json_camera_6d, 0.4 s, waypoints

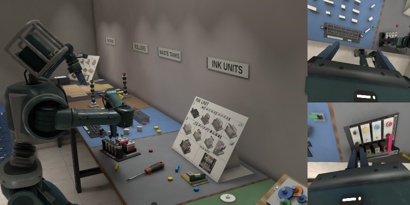R -210 167 1739, 4 96 27, 61 19 -77, 9. L -411 -115 1923, 40 89 23, 37 8 -93, 110. Base. Camera 703, -4 -96 -27
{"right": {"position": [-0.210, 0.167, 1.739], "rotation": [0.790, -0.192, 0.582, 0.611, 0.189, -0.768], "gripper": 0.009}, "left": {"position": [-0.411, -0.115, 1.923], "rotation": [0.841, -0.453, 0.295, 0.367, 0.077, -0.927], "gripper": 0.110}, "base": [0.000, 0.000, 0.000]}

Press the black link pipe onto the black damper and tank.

{"right": {"position": [-0.210, 0.169, 1.739], "rotation": [0.794, -0.190, 0.578, 0.607, 0.190, -0.772], "gripper": 0.000}, "left": {"position": [-0.410, -0.115, 1.923], "rotation": [0.841, -0.453, 0.295, 0.367, 0.076, -0.927], "gripper": 0.110}, "base": [0.000, 0.000, 0.000]}
